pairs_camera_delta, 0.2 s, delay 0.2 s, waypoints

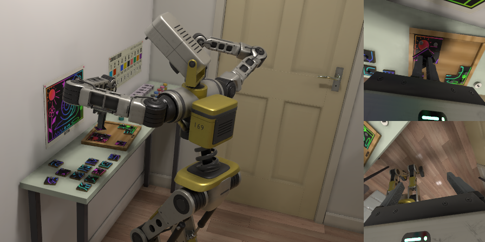R 63 -186 2094, -9 92 39, 65 -25 72, 110. L -368 18 1958, -21 88 42, 28 -35 89, 11. Base. Camera 904, 9 -92 -39

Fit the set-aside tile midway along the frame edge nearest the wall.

R: position x=+0 y=+0 z=+0 | L: position x=-21 y=-20 z=+68 rotation rx=-2.2 ry=+28.8 rz=+12.9 grip=-11 | base forward=+0 left=+0 turn_left=+0.0
